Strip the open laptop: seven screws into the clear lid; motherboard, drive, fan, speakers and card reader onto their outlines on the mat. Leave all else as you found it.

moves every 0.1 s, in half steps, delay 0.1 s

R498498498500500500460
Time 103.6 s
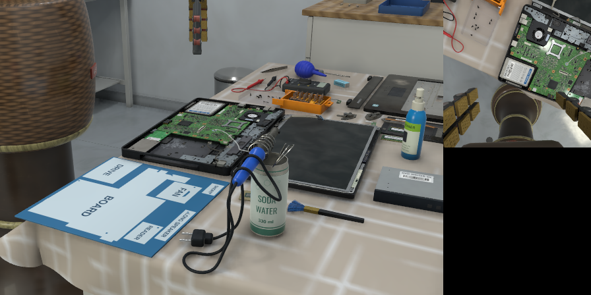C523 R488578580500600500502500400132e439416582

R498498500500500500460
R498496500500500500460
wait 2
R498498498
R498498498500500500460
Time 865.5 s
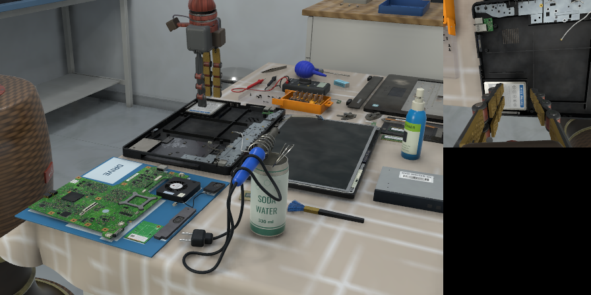C523 R494604570505599513462513409050e417463542

hold
hold
R494516506
R491534510
R491536510
R498522506500500498500
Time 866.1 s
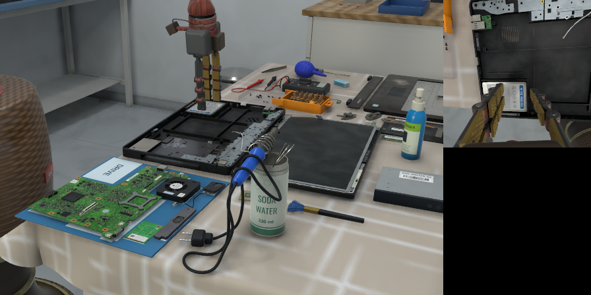C523 R494608572505599513462513409050e420466544

R502504504
R500494504
R502484504
R500480504
R502476504
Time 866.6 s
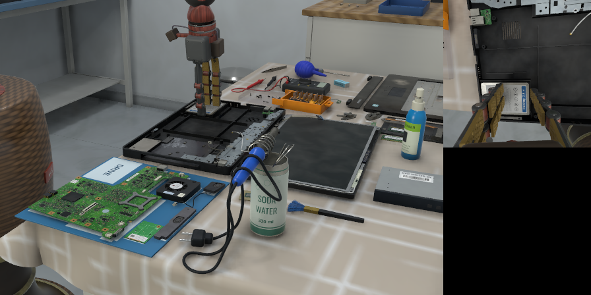C523 R494609573505599512462514409050e420465544

R500478502
R502480500
R504484498
R506490496
R506496494
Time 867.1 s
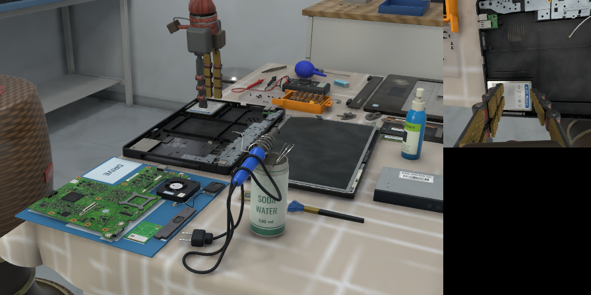C523 R495605574506599513462514409050e419464544

R506502494
R504504494
R500508494
R498508494
hold
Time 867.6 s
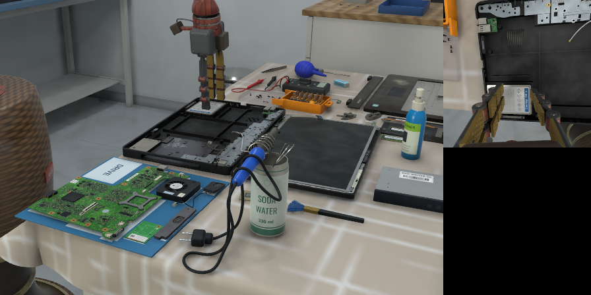C523 R496607573505599513462514409050e420465544

R498500498
hold
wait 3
R496496498
hold
hold
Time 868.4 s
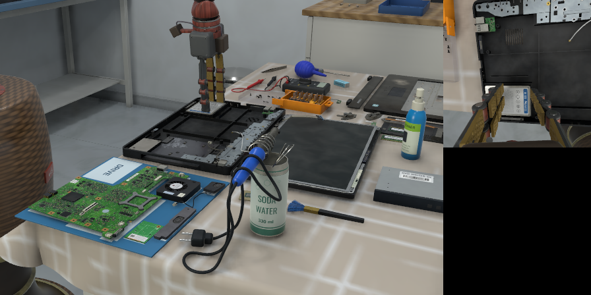C523 R496607572505599513462514409050e420465544

hold
R496498492
R495496488
R493480486
R495462490
